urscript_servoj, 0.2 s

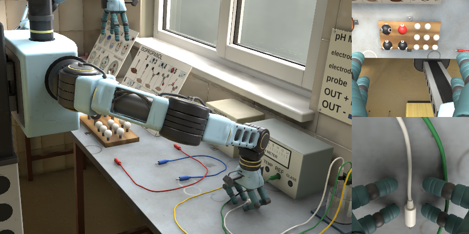R joints 84 62 -107 83 -90 67 105, 494 -394 -7, 0 0 -100, -10 99 0, 25, tips 19 -20 109, 19 20 109, -19 21 109, -19 -21 109. L joints 142 60 -106 106 -57 111 -41, 380 265 377, 0 0 -100, 0 -100 0, 112, tips 19 66 131, 19 -66 131, -19 -66 131, -19 66 131. Torso joints 635. Base. Camera -249 -1173 663, 50 79 -36, 85 -52 5
servoj([1.4659, 1.0903, -1.8653, 1.4402, -1.5681, 1.1766, 1.8263]) # right
rq_move(199) # right
set_thumb([0.019, -0.020, 0.109]) # right
set_index([0.019, 0.020, 0.109]) # right
set_middle([-0.019, 0.021, 0.109]) # right
set_ring([-0.019, -0.021, 0.109]) # right
servoj([2.4785, 1.0397, -1.8554, 1.8468, -0.9891, 1.9311, -0.7219]) # left
rq_move(0) # left
set_thumb([0.019, 0.066, 0.131]) # left
set_index([0.019, -0.066, 0.131]) # left
set_middle([-0.019, -0.066, 0.131]) # left
set_ring([-0.019, 0.066, 0.131]) # left
set_torso([0.635])
set_base([0.000, 0.000, 0.0000])

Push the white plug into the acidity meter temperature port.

servoj([1.4620, 1.0882, -1.8667, 1.4365, -1.5675, 1.1724, 1.8242]) # right
rq_move(219) # right
set_thumb([0.019, -0.015, 0.109]) # right
set_index([0.019, 0.015, 0.109]) # right
set_middle([-0.019, 0.016, 0.109]) # right
set_ring([-0.019, -0.016, 0.109]) # right
servoj([2.4779, 1.0369, -1.8554, 1.8440, -0.9888, 1.9313, -0.7222]) # left
set_base([0.000, 0.000, -0.0003])
